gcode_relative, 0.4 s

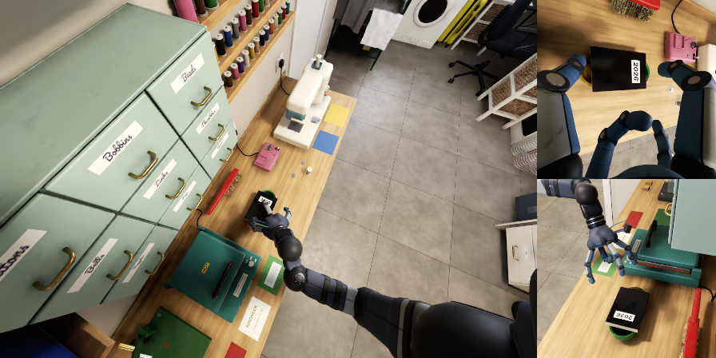R 238 -209 174, 33 -48 -82, -82 -57 1, 141, tips 0 -80 146, 66 0 146, 0 76 147, 21 0 94. Base. Camera 211 -58 929, 8 -39 -92, -98 -20 0

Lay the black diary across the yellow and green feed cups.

G91 G1 X-1.5 Y0.8 Z1.7 A0.3 B-0.1 C0.4 S140.2
